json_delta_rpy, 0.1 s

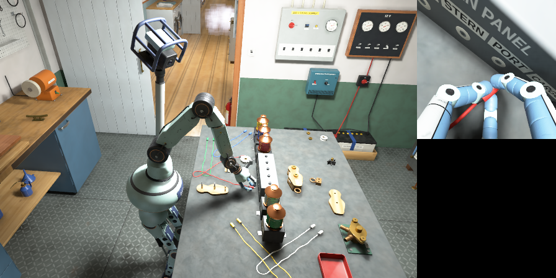R 511 14 45, 59 13 -80, 19 -98 -2, 9, tips 0 0 143, 12 7 147, -17 17 150. Base. Camera 352 -1206 1196, -7 82 -57, 100 9 1

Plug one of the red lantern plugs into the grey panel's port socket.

{"arm": {"position": {"x": 0.4, "y": 0.0, "z": 1.1}, "rotation": {"roll": 0.0, "pitch": 0.0, "yaw": 1.3}, "grip": 0.06, "thumb": {"thumb_x": 0.0, "thumb_y": 2.6, "thumb_z": -2.4}, "middle": {"middle_x": -2.2, "middle_y": 0.1, "middle_z": 0.5}}}
